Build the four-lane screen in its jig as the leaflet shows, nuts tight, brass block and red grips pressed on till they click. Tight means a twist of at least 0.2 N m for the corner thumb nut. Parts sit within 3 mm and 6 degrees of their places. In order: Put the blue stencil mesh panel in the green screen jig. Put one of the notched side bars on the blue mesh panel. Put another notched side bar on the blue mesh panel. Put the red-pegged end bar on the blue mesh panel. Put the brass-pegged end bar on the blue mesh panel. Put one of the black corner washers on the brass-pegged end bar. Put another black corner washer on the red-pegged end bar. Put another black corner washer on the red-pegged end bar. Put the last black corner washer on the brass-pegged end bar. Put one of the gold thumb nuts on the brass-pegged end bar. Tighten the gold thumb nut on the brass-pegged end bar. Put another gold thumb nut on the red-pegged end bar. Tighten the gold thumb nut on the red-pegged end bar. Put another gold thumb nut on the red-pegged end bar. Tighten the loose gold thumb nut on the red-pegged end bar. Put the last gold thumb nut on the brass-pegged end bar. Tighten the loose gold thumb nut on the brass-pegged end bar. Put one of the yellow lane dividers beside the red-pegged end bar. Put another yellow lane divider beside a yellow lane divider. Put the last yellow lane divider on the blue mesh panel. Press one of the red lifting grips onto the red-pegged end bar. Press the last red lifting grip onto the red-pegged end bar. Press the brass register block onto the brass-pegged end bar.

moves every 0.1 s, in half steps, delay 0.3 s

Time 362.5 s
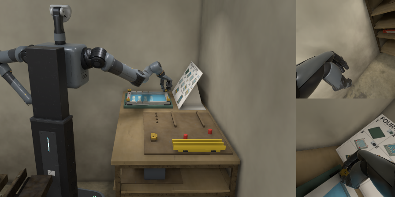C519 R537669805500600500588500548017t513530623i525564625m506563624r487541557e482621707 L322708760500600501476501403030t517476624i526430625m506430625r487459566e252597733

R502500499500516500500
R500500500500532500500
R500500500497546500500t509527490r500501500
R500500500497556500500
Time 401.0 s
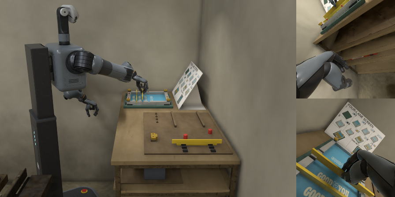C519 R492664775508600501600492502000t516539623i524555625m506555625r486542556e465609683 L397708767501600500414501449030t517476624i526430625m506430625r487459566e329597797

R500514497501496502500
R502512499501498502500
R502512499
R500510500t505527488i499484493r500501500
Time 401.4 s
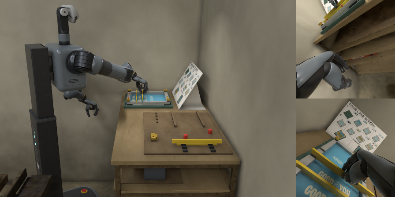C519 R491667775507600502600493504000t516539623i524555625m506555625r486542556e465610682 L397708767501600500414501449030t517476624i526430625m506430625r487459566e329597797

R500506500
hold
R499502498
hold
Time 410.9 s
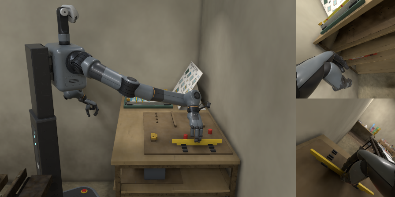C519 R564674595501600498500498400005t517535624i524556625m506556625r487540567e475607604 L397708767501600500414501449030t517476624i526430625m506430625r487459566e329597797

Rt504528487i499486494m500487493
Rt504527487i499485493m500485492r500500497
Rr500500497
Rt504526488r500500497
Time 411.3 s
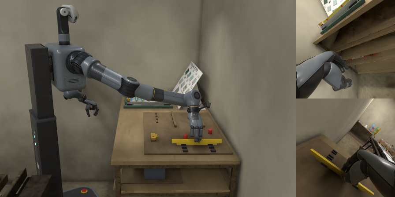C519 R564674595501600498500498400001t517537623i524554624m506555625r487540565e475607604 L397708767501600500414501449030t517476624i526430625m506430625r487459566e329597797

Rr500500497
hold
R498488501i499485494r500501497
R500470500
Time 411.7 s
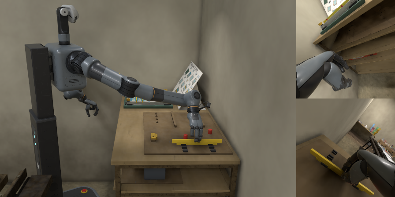C519 R564674595501600498500498400000t517538623i524554624m506555625r487540561e475607604 L397707767501600500414501449030t517476624i526430625m506430625r487459566e329597797

R495454519500490500500
R481446553500472500500i499484493r500501499e481468451
R469454583500458500500e480466449
R461470605500452500500e484476464
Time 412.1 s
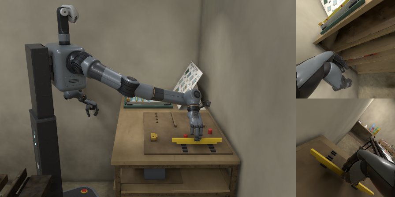C519 R564671595501600498500498400000t517538623i524555625m506554624r487541558e475606603 L398707767501600500414501449030t517476624i526430625m506430625r487459566e329597797

R458486618500448500500e486488476
R458494620498446501500e492494486
R459496622498444501500e496498495
R456498622500444500500e501500502
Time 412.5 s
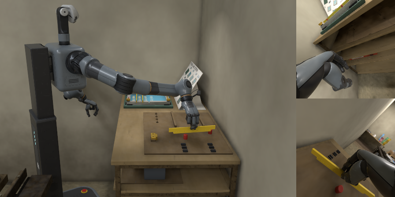C519 R558661612502600498528497404000t517538623i524555625m506554624r487542557e471600594 L397707767501600500414501449030t517476624i526430625m506430625r487459566e329597797

R456498622500444500500
R458498620500444500500
R458498620502444499500
R458500620502446499500
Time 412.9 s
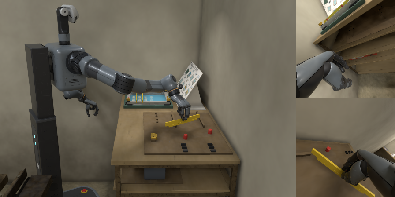C519 R549660638503600497564496424000t517538623i524555625m506554624r487542557e470599592 L397707767501600500414501449030t517476624i526430625m506430625r487459566e329597797

R459500619502450499500e515514529
R459498619500454500500
R458498618500456500500
R458500618502460499500
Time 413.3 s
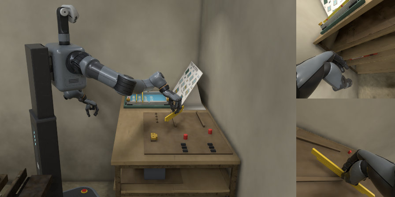C519 R540660665505600499590495457000t517538623i524555625m506554624r487542557e472603596 L397708767501600500414501449030t517476624i526430625m506430625r487459566e329597797

R459500619503468500500e520524563
R459500619503476500500e521522578
R459498619502486499500e519522592
R458500620500494500500e514522604
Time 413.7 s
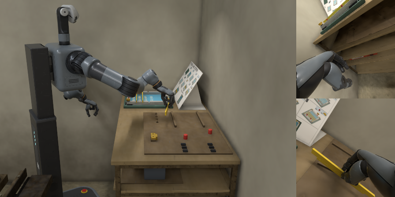C519 R531660691506600500599494489000t517538623i524555625m506554624r487542557e476608606 L397708767501600500414501449030t517476624i526430625m506430625r487459566e329597797

R458500620e507520612
R458498620e498514614
R459498619e491506614
R459500619e482500616
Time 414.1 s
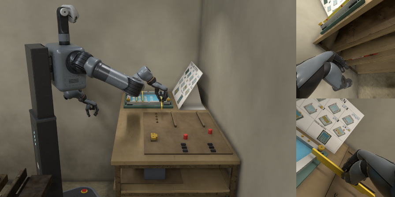C519 R522660717505600501600495501000t517538623i524555625m506554624r487542557e480613626 L397707767501600500414501449030t517476624i526430625m506430625r487459566e329597797

R458500618e474494615
R458500618e464488615
R460502614e453484611
R462504604e445482605
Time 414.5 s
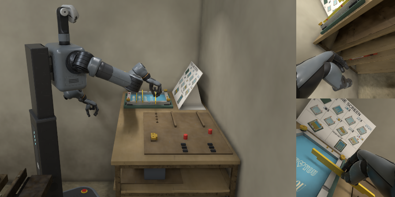C519 R514660744505600501600495501000t517538623i524555625m506554624r487542557e478615652 L397708767501600500414501449030t517476624i526430625m506430625r487459566e329597797

R472510581e449484581
R485518545
R496516518
hold
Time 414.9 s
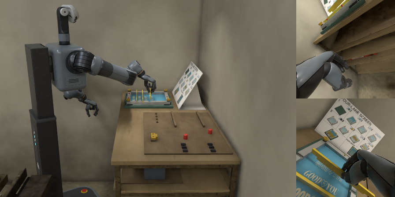C519 R505661769505600501600495501000t517538623i524555625m506554624r487542557e468611677 L397708767501600500414501449030t517476624i526430625m506430625r487459566e329597797

hold
hold
hold
hold
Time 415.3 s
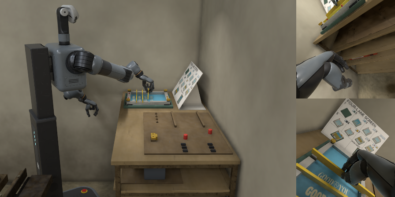C519 R503664776505600501600495501000t517538623i524555625m506554624r487542557e463610684 L397708767501600500414501449030t517476624i526430625m506430625r487459566e329597797

R502504499502498499500
R500508497503496500500
R500512497502494503500
R500514497502492503500
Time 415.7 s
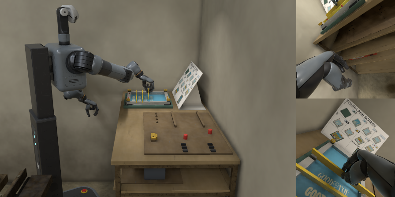C519 R503664776505600501600495501000t517538623i524555625m506554624r487542557e463610684 L397708767501600500414501449030t517476624i526430625m506430625r487459566e329597797

R500514500
R500514500i499483492m500487493r500501499
R499512498
R500508497
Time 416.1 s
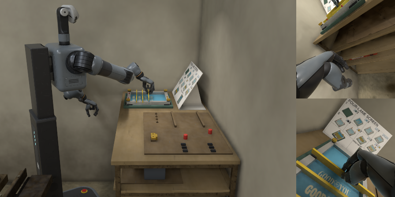C519 R503667775504600504600496506000t517538623i524555625m506554624r487542557e464612682 L397708767501600500414501449030t517476624i526430625m506430625r487459566e329597797

hold
hold
hold
hold
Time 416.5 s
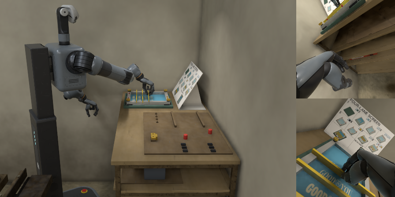C519 R503669775504600503600496506000t517538623i524555625m506554624r486543556e464613682 L397708767501600500414501449030t517476624i526430625m506430625r487459566e329597797

hold
R502502499502498499500
R502504499
R500506497
R500508497
R499508498
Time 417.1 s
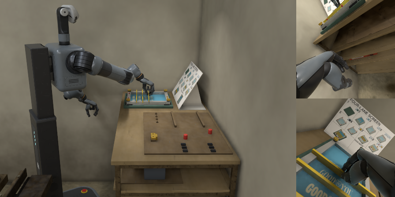C519 R503669775504600504600496506000t517538623i524555625m506554624r486543556e464613681 L397708767501600500414501449030t517476624i526430625m506430625r487459566e329597797

R500502500
hold
hold
hold
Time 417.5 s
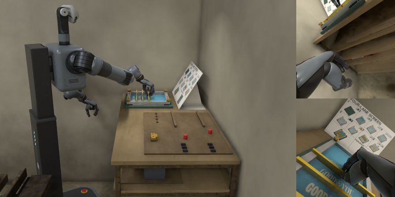C519 R503670775504600504600495506000t517538623i524555625m506554624r486543556e464613681 L397708767501600500414501449030t517476624i526430625m506430625r487459566e329597797

Rt502514495i499491497m500493497
R500498500t501500500i500499500m500499500
Rt500499500i500501500m500501500
Rt500499500i500501500m500502500
Rt500499499i500502499m500502499
Rt500498499i500503499m500503499
Rt500491500i501510499m500509500r500499504
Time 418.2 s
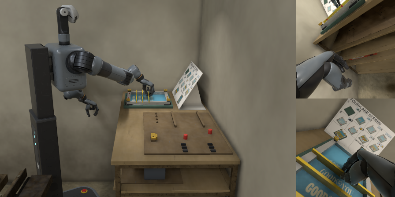C519 R503670775504600504600495506003t517536623i524556625m506555625r486543556e464613681 L397708767501600500414501449030t517476624i526430625m506430625r487459566e329597797

R500496500t500486501i501514500m500514500r500499505
R500480500t500485501i501515500m500516500r500499505
R503464490r500499505
R515466452498500501500r500499505
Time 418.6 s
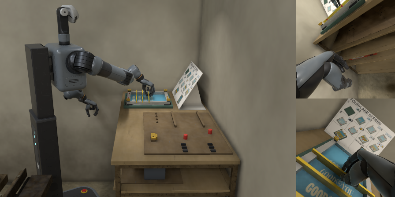C519 R503670775504600504600495506010t517533623i525560624m506559624r486543557e464613681 L397708767501600500414501449030t517476624i526430625m506430625r487459566e329597797

R528478409r500499504e558508408
R538488383498498501500e559510384
R540496374r500500501e547512376
R539500372r500500501e534508376
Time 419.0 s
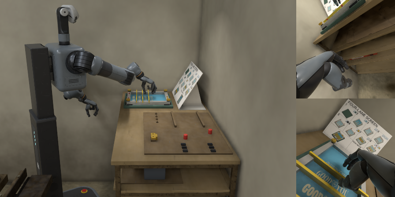C519 R504664771504600504600495507039t517519624i526575624m506575624r487541564e468613676 L397708767501600500414501449030t517476624i526430625m506430625r487459566e329597797

R537500373500498503500e524502376
R537500376e514494376
R539500375497498502500t500501500e505488381
R539500372e496480383
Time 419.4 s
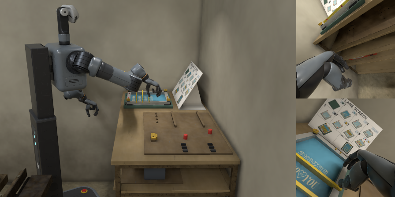C519 R512663745504600504600495508041t517518624i526575624m506575624r487541566e478615650 L398707766501600500414501449030t517476624i526430625m506430625r487459566e329597797

R537500373e488472385
R537500376e480464388
R537500376498498501500
R539500375
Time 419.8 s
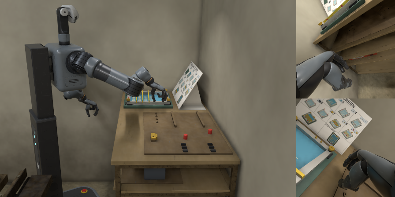C519 R520662717503600503599496509040t517518624i526575624m506575624r487540567e480613623 L397708767501600500414501449030t517476624i526430625m506430625r487459566e329597797

R539500375500498503500
R537502376500498503500
R537502376498498501500e459430433
R537500376e461424444
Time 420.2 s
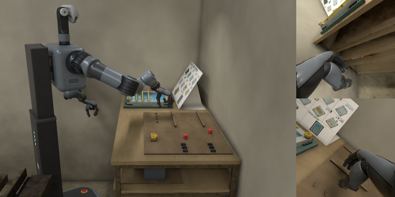C519 R528662690503600502599497510040t517519624i526575624m506575624r487540567e474604600 L397708767501600500414501449030t517476624i526430625m506430625r487459566e329597797

R539500375498500501500e461428454
R539502375e464434467
R539502375498498501500
R537504376
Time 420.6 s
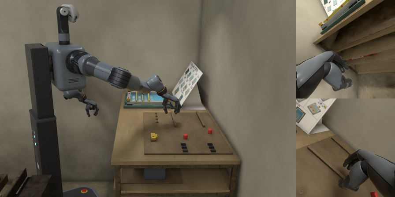C519 R537662662502600502599498512040t517519624i526575624m506575624r487540567e465589584 L397707767501600500414501449030t517476624i526430625m506430625r487459566e329597797

R537506376
R534512386
R530516400498500501500
R520524435
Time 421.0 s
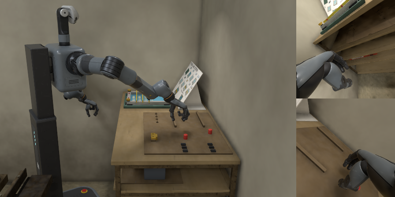C519 R546663632501600501599499514040t517519624i526575624m506575624r487540567e456574578 L397707767501600500414501449030t517476624i526430625m506430625r487459566e329597797

R509530473
R502520493
R500506500
hold
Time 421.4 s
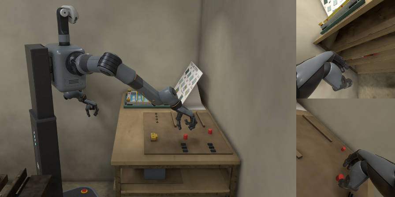C519 R551666614500600501599500514040t517519624i526575624m506575624r487540567e455574577 L397707766501600500414501449030t517476624i526430625m506430625r487459566e329597797

hold
hold
R500506500500498500500t500503500i500498500m500498500
R500512500t500505500i500496500m500496500
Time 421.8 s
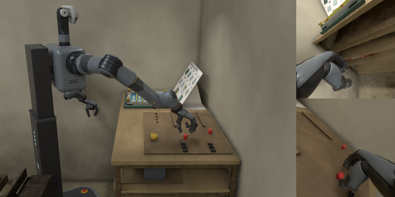C519 R551669613500600500599500514040t517519624i526575624m506575624r487540567e456575577 L397708767501600500414501449030t517476624i526430625m506430625r487459566e329597797

R499522498m500496500
R500526500t500504500i500497500m500496500
R500524500t500504500i500496500m500496500
R500514500m500496500
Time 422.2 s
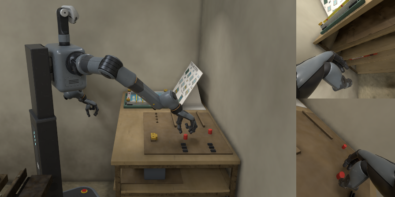C519 R551671613500600500599500515034t517522624i526572624m506573624r487540567e456576578 L397708767501600500414501449030t517476624i526430625m506430625r487459566e329597797

R498506501t500504500i500497500m500496500
Rt500504500i500497500m500496500
R500500500i500497500m500496500
Rt499504500i500497500m500496500
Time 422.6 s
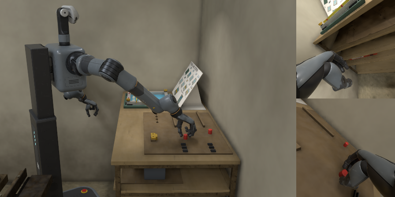C519 R551675613500600500599500514026t517526624i525568624m506568624r487540567e457580578 L397707767501600500414501449030t517476624i526430625m506430625r487459566e329597797

Rt499504500i500497500m500496500
Rt500504500i500497500m500495500
Rt500499500i500497501m500501500
Ri500496501
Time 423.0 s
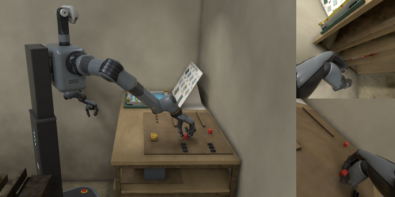C519 R551675613500600500599500514018t517530624i525565624m506563624r487540567e457580578 L397708767501600500414501449030t517476624i526430625m506430625r487459566e329597797

Rt501511497i500497499m500495498r500500499
Rt502521494i500494497m500490497r500500497
Rt502517495i500496497m500492497
Ri500495498r500500497
Rt501516495i499493498m500491497r500500497
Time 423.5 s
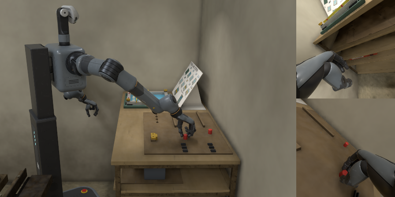C519 R551675613500600500599500515016t517530624i525562625m506563624r487540567e457580578 L397708767501600500414501449030t517476624i526430625m506430625r487459566e329597797

Rt501517494i499492497m500490496r500500497
Rr500500497
Rr500500497
Ri499492498
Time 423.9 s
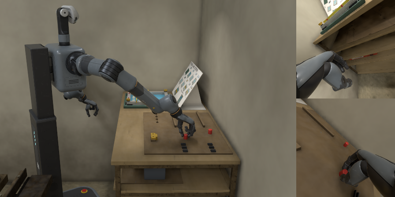C519 R551675613500600500599500514014t517533623i525563624m506563625r487541563e457580578 L397708767501600500414501449030t517476624i526430625m506430625r487459566e329597797

R500498500r500501497
R498482501
R497464505
R486444527500496500500r500501499
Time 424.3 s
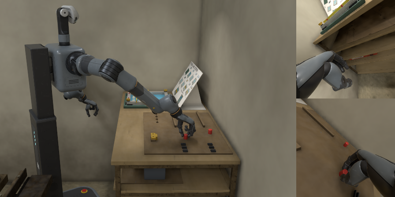C519 R551675613500600500599500514013t517533623i525563624m506563625r487541559e457580578 L397708767501600500414501449030t517476624i526430625m506430625r487459566e329597797

R468436553500492500500
R453448579500492500500t501518494m500489495
R443468599500492500500t501520493i499490497m500488495r500501500
R438482605500490500500t502523491i499489496m500487494
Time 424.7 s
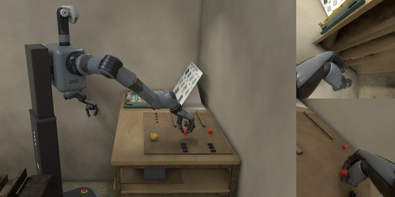C519 R549666617501600500599499517013t517533623i525563624m506563625r487542557e454571577 L397707766501600500414501449030t517476624i526430625m506430625r487459566e329597797

R438488605500490500500t502524491m500486494
R438492605501488502500i499489496
R437494607501488502500
R437496607498488501500e528546513
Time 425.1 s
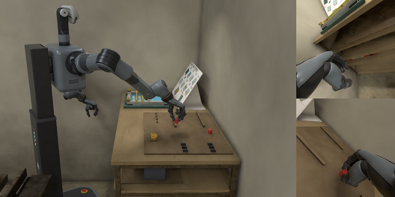C519 R538660636501600500597499522013t517533623i525562624m506562625r486543556e454569578 L397708767501600500414501449030t517476624i526430625m506430625r487459566e329597797

R438496608500488500500
R438498608500488500500
R438500605500488500500
R438498605500488500500
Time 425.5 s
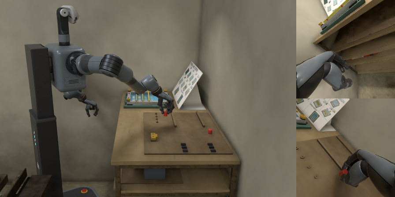C519 R524659659501600500595499530013t517533623i525562624m506562624r486543557e458576579 L397707767501600500414501449030t517476624i526430625m506430625r487459566e329597797

R437498607500488500500e542576559
R437498607500488500500e540572570
R437500607500488500500e538566580
R437500607500488500500e535560589
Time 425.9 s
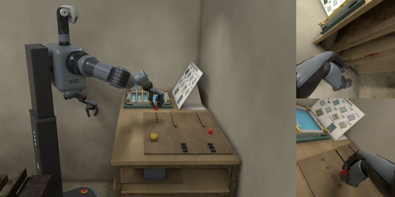C519 R511658682501600500592499539013t516533623i525562624m506562624r486543557e466592586 L397707767501600500414501449030t517476624i526430625m506430625r487459566e329597797

R438500605500488500500e530554596
R438500605501488502500e523548599
R437500607500490500500e517540609
R437500607502490499500e510532612
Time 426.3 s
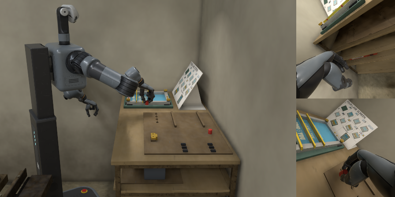C519 R497658706501600499589499547013t516533623i525562624m506562624r486543557e474607603 L397708767501600500414501449030t517476624i526430625m506430625r487459566e329597797

R437500607502490499500e503524610
R438500605500490500500e494518612
R438502603500490500500e487512610
R442504594502492499500e482508599
